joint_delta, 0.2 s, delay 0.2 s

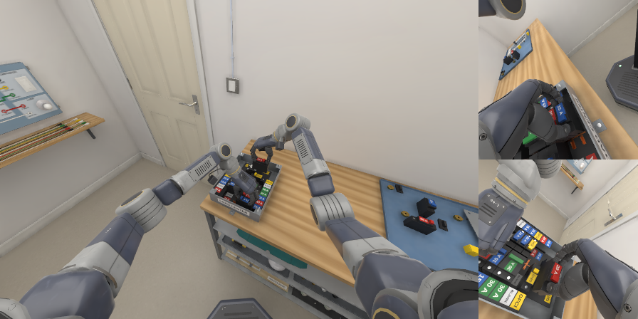R joints 12 61 -21 51 49 -86 -51, 651 -132 169, 0 0 -100, 50 86 0, 39, tips 15 17 125, 24 72 126, 6 72 125, -10 43 56, -22 42 51. L joints 3 63 -64 46 91 -84 -85, 502 -49 79, -1 0 -100, 51 86 -1, 44, tips 15 -15 124, 24 -75 126, 7 -75 125, -10 -43 57, -22 -42 51. Torso joints 656. Base. Head -3 43. Camera 118 -5 672, 73 -4 -68, -5 -100 0

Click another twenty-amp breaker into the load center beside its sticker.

R422500489497475543570484t503530491i499487496m500485494r500500501l500500500 L525514511551497479548509t500503500i500494500m500493500r500503505l501502505 B500500500
